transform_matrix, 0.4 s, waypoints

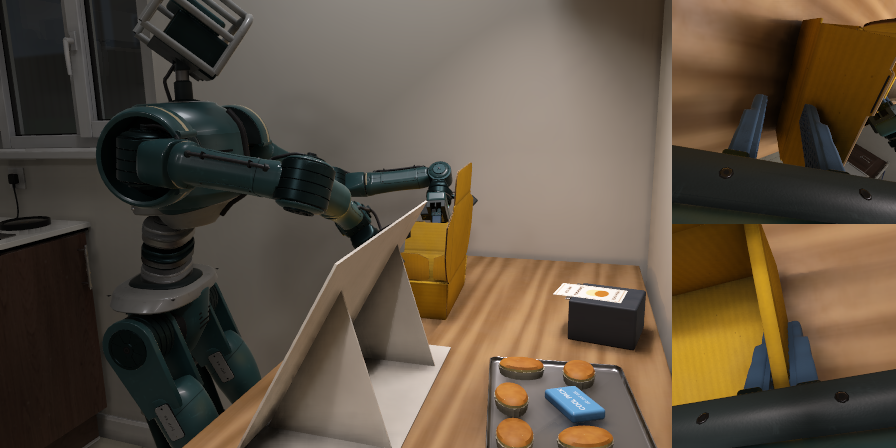R 494 -31 27, 55 -10 -83, -17 -99 0, 10. L 543 291 80, -3 -67 -74, -12 -73 67, 32. Base. Camera 576 -1194 431, -19 96 -20, 98 19 -4
right matrix: 0.816 -0.172 0.552 0.494 -0.141 -0.985 -0.097 -0.031 0.561 0.001 -0.828 0.027; gripper: 0.010
left matrix: 0.992 -0.123 -0.027 0.543 -0.109 -0.730 -0.674 0.291 0.063 0.672 -0.738 0.080; gripper: 0.032
base: 0.000 0.000 0.000

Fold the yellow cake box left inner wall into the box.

right matrix: 0.804 -0.170 0.569 0.495 -0.139 -0.986 -0.097 -0.030 0.577 -0.001 -0.816 0.013; gripper: 0.008
left matrix: 0.994 -0.111 -0.011 0.536 -0.081 -0.656 -0.751 0.241 0.077 0.747 -0.661 0.080; gripper: 0.052
